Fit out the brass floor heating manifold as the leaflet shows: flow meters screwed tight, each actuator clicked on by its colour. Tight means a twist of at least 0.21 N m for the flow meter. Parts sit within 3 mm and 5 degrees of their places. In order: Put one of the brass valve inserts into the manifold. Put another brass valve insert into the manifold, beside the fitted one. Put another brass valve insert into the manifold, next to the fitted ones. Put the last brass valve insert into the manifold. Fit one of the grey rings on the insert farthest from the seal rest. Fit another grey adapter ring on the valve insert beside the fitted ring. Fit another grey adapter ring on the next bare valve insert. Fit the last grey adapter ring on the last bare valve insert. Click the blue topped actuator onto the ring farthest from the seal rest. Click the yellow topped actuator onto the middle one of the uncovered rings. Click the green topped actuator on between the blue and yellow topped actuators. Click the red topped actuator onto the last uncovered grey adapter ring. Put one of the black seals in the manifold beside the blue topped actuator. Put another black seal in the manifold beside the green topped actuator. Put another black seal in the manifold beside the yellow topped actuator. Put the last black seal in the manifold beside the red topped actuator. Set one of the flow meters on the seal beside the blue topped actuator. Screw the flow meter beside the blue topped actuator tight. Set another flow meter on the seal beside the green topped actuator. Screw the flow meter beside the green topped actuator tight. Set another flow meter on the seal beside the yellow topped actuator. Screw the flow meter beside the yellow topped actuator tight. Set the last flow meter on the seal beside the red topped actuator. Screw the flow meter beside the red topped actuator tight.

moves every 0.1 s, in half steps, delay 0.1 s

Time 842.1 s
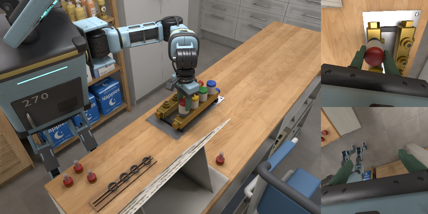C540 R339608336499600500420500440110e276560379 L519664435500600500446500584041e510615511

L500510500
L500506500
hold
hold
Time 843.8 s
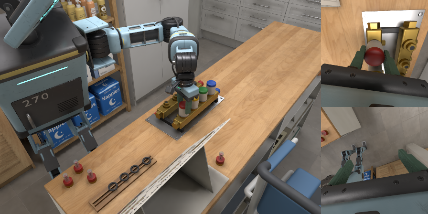C540 R339608336499600500420500440110e276560379 L519667435500600500446500584041e510616511

L500488500500500500511
hold
hold
hold
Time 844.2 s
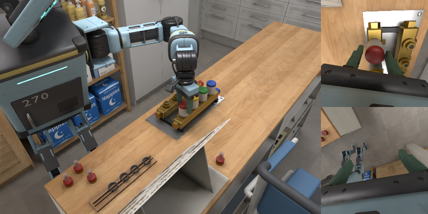C540 R339608336499600500420500440110e276560379 L519665435500600500446501584052e510615511

hold
hold
hold
hold
hold
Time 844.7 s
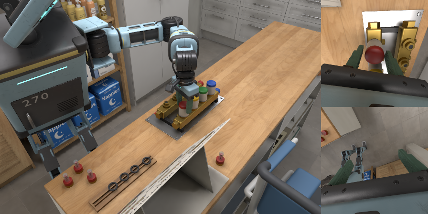C540 R339608336499600500420500440110e276560379 L519665435500600500446500584052e510615511

L500468500
L498440498
L492440488
L482462476500500500492
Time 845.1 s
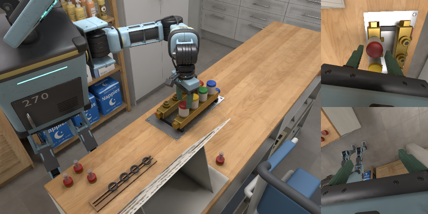C540 R339608336499600500420500440110e276560379 L518655434500600500446500584052e510614509

L465492451500498500500e513490454
L447516431e515490436
L439528419
L437530415
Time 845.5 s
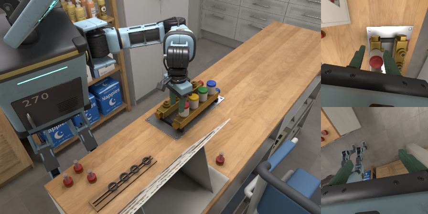C540 R339608336499600500420500440110e276560379 L509657421500600500445500584044e513612497

L437532417
L437530417
L437530417500498500500e497502406
L437530417e491502404
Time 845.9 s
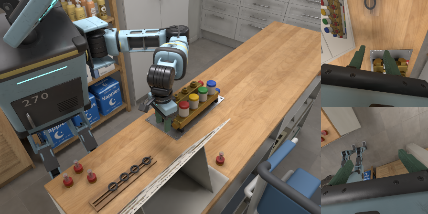C540 R339608336499600500420500440110e276560379 L495664403500600501445500583044e514613476

L439532419e485508408
L445536427
L463538449
L480536476
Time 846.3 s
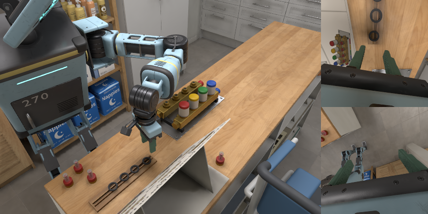C540 R339608336499600500420500440110e276560379 L483673387500600501444499583044e511616459

L494524492
L498512498
hold
hold
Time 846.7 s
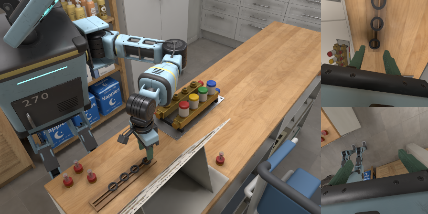C540 R339608336499600500420500440110e276560379 L483675386500600500444500583044e510618458

hold
hold
L502520500
L502540500
L500544500
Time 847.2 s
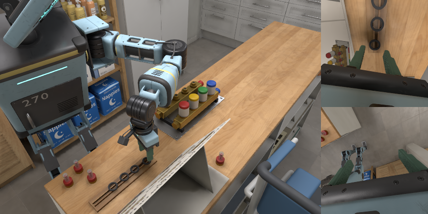C540 R339608336499600500420500440110e276560379 L483680386500600500444499583044e510620458

L500532500
L500526500
L500522500
L500514500
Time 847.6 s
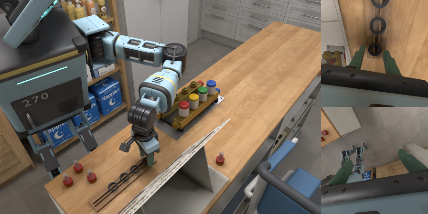C540 R339608336499600500420500440110e276560379 L483686386500600500444500583044e510623458

hold
hold
L498500500500500500460
L498500500500500500460
L500500500500500500463
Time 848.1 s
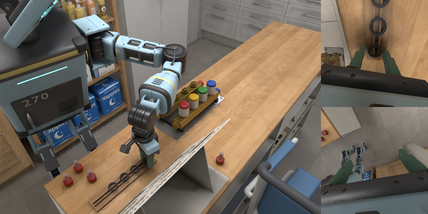C540 R339608336499600500420500440110e276560379 L483686386500600500444500583032e510623457

hold
hold
hold
L502466504
L504430508
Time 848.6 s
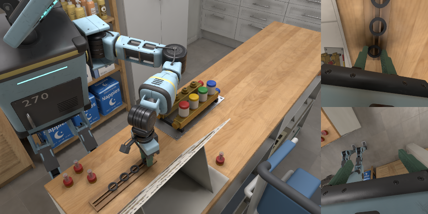C540 R339608336499600500420500440110e276560379 L483681387500600500444500583031e510622458

L512410522e510452526
L521410540
L531418558
L537432573
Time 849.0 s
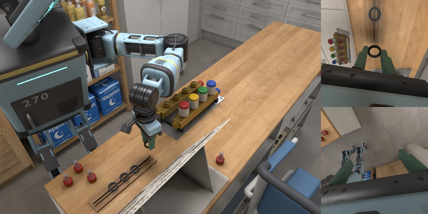C540 R339608336499600500420500440110e276560379 L487665395500600500444500583031e513613467

L543448585
L547462591
L549474593
L549482595
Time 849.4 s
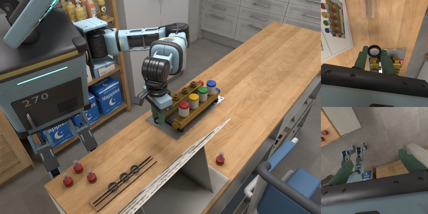C540 R339608336499600500420500440110e276561379 L498655416500600500444500583031e514611488

L549488597500502500500
L551494597
L551498597
L551500597502500500500
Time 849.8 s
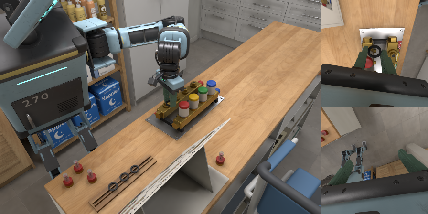C540 R339608336499600500420500440110e276561379 L509654438500600499445501584031e510613511

L551502597
L551502597
L549504597
L549506597
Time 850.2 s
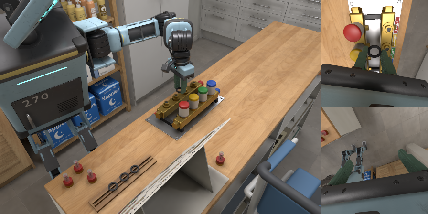C540 R339608336499600500420500440110e276561379 L518655456500600500445500584031e501615529

L551510597e455512563
L551516595e457514555
L549526593500502500500e457512547
L545534587e461510539
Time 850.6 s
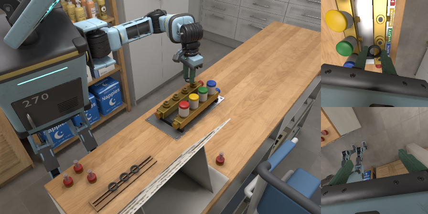C540 R339608336499600500420500440110e276560380 L529658477500600499446500584031e491618542

L531546564
L519544536
L510530516
L504514506
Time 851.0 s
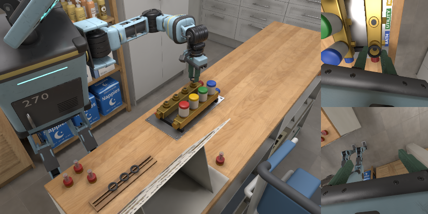C540 R339608336499600500420500440110e276561379 L534667487500600500446500584031e486619546

hold
hold
hold
L498506498
L498514500
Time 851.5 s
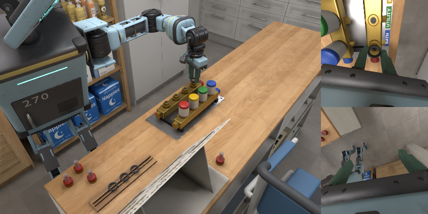C540 R339608336499600500420500440110e276561379 L534668487500600500446500584031e486619546

L500518500
L500518500
L500520500
L500520500
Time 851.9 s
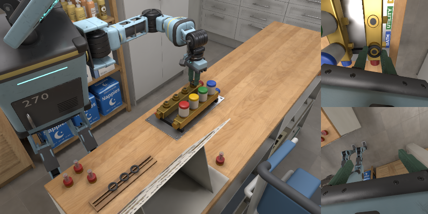C540 R339608336499600500420500440110e276561379 L534672487500600500446500584031e486619547

hold
hold
L500502500500500500512
hold
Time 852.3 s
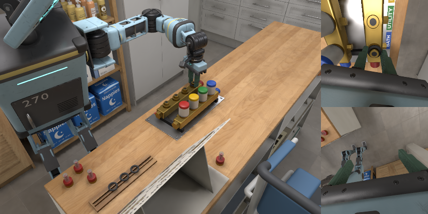C540 R339608336499600500420500440110e276561379 L534673487500600500446500584041e486619547

hold
hold
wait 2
L496470494
L490438484
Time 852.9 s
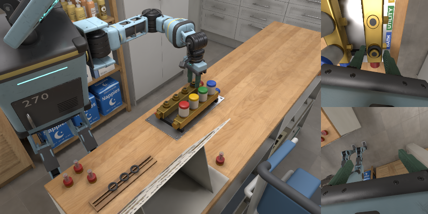C540 R339608336499600500420500440110e276561379 L534671486500600500446500584043e486619547

L479428460
L465438435
L455454419
L451468413
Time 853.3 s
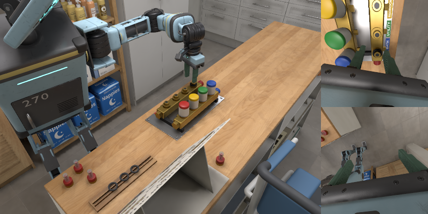C540 R339608336499600500420500440110e276561379 L525657472500600500446500584043e492617541

L449482411
L449490409500498500500
L447496407
L447500407
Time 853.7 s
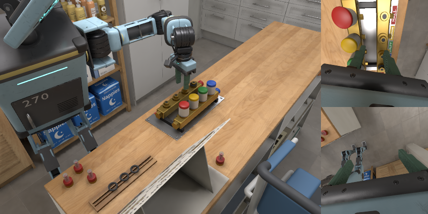C540 R339608336499600500420500440110e276561379 L516655454501600500445500584043e502615528

L447504409e543488423
L449506409e537484417
L449506409e533484411
L447510409e529490408
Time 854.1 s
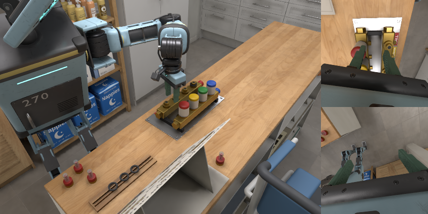C540 R339608336499600500420500440110e276560379 L505656434501600500445500584043e510613510

L447508409e524492402
L447506407e518490400
L449508407
L449512409500498500500
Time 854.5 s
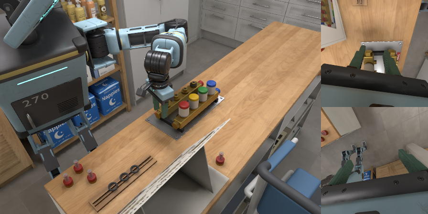C540 R339608336499600500420500440110e276560379 L493658414500600500445500584043e514611488

L449514409
L447516409
L449522411e483498404
L451528413
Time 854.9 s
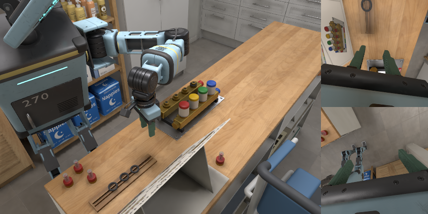C540 R339608336499600500420500440110e276560379 L482661395500600501444500583043e512611465

L453536417
L455548423
L471552448
L484550472
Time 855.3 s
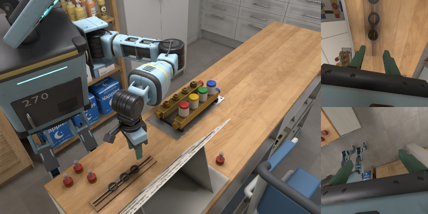C540 R339608336499600500420500440110e276560379 L473671379500600501445499583043e506615448

L496534490
L498516496
hold
L500500500
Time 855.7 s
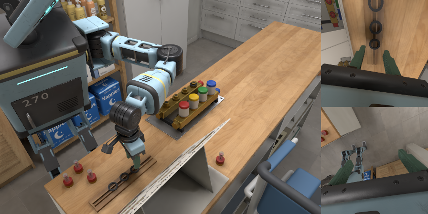C540 R339608336499600500420500440110e276560379 L472675377500600500445500583043e505617446

hold
hold
L502520502
L500540502
L500542500
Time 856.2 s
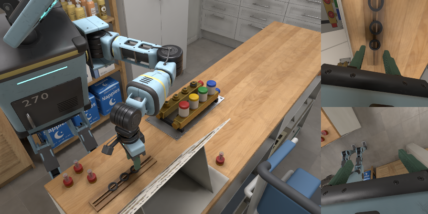C540 R339608336499600500420500440110e276560379 L472680378500600500445500583043e506620446

L500532500
L500526500
L500522500
L500514500
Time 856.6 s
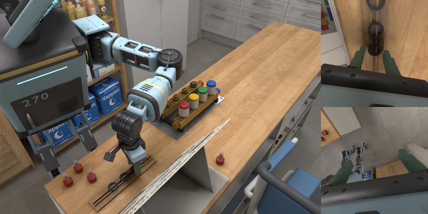C540 R339608336499600500420500440110e276560379 L472686378500600500445500583043e505623446

hold
hold
L500498500500500500460
L500498500500500500460
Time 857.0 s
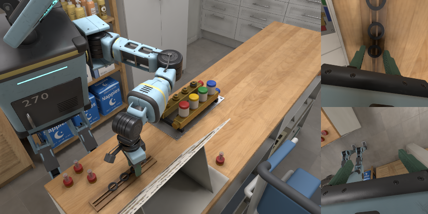C540 R339608336499600500420500440110e276560379 L472686378500600500445500583035e505623446

L500500500500500500465
hold
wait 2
L504466506
L510432516
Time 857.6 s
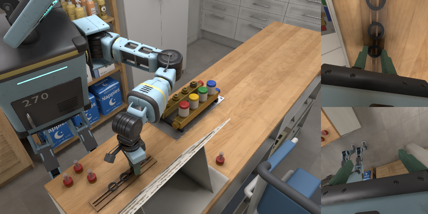C540 R339608336499600500420500440110e276560379 L472686378500600500445500583032e506622447

L521416538e519452540
L531424562
L541436579
L547450589
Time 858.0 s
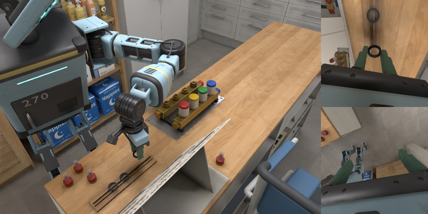C540 R339608336499600500420500440110e276560379 L478669388500600499445501583032e511613460

L551462593
L551472595
L550480599
L552484599
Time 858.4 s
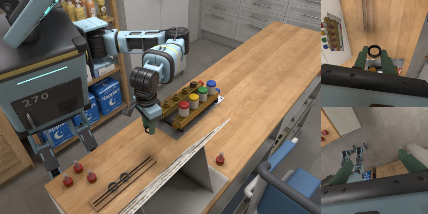C540 R339608336499600500420500440110e276560379 L490661411500600499445501583032e514612483

L552488599502502502500
L552490599
L552492601
L550492601
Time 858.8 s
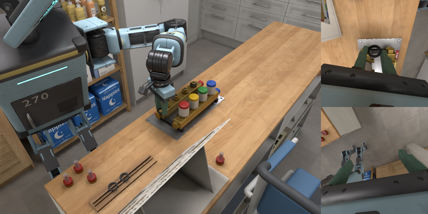C540 R339608336499600500420500440110e276560379 L500659430500600500445500584032e511614508

L552494599
L552498599
L552502599
L552506599
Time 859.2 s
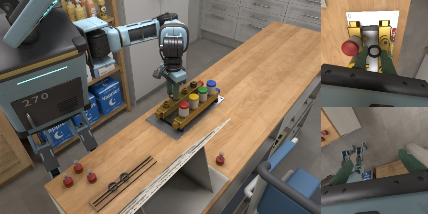C540 R339608336499600500420500440110e276560379 L511658451500600500445500584032e501616529

Re500500500 L553516597e447516573
L549526591500502500500
L535538567
L519544540
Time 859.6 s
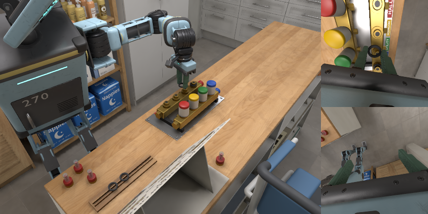C540 R339608336499600500420500440110e276560379 L522663473499600500446500584032e491618542

L510530516
L504514504
hold
hold
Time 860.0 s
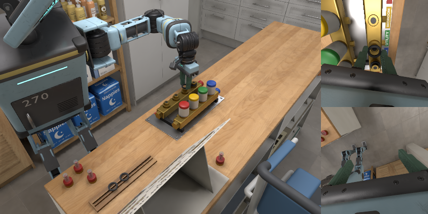C540 R339608336499600500420500440110e276560379 L523667475500600500446500584032e490618543

hold
L500506500
L500514500
L500518500
L498518500
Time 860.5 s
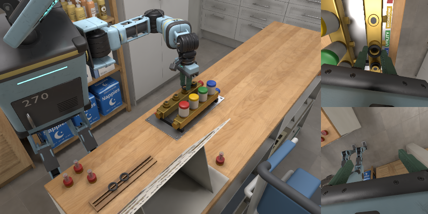C540 R339608336499600500420500440110e276560379 L523670475500600500446500584032e489618543

L498518500
L500518500
hold
L500504500
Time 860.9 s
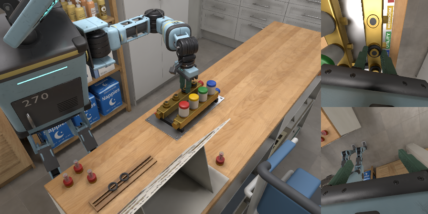C540 R339608336499600500420500440110e276560379 L523673475500600500446500584032e489618544

hold
hold
L500502500500500500512
hold
hold
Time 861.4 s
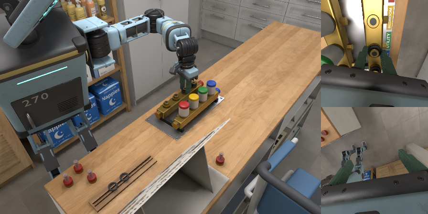C540 R339608336499600500420500440110e276560379 L523673475500600500446500584043e489618544

hold
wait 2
L496470494
L490438482
L477430456
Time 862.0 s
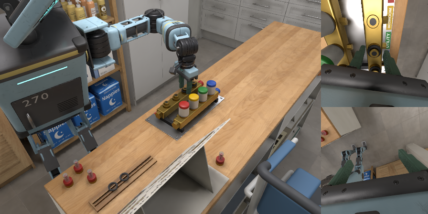C540 R339608336499600500420500440110e276560379 L523669474500600500446500584044e490618543

L463442433
L453462417
L449478409500498500500
L447490407
